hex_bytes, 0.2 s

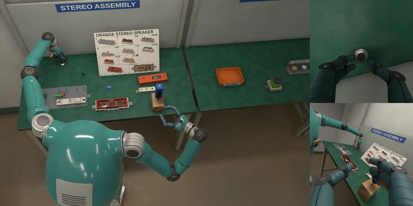R 122 1347 750, -79 7 60, 52 -43 74, 35, tips 0 -26 145, 12 25 146, -12 25 146. L -577 1545 1262, 7 99 11, -95 4 30, 26, tips 0 22 146, 12 -21 147, -12 -21 146. Base. Camera 1591, 4 86 51, 100 -5 0

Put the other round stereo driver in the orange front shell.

800800800800800800B8F80080080080080080080080080081280A87D800800800CC4800800800800800800800800800800800800
